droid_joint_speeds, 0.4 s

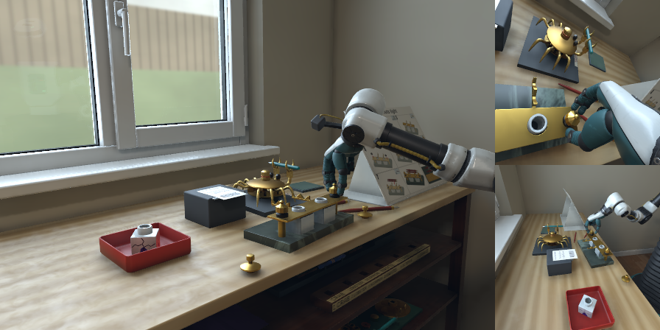R joints 22 21 93 -9 -90 52, 506 -442 87, 0 0 -100, 54 -84 0, 32, tips 15 23 124, 23 70 125, 6 71 125, -10 40 63, -21 39 58. Torso joints 318. Base. Camera 383 517 317, 34 -92 -18, -94 -34 -2

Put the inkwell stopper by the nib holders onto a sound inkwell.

[-0.25, 0.38, 0.36, 0.45, -0.04, -0.02, 0.77, 0.000, 0.001, 0.000, 0.000, -0.002, 0.000, 0.001, -0.003, -0.001, 0.000, 0.000, 0.000, 0.000, 0.000, 0.000, 0.000, 0.000, 0.000, 0.000]
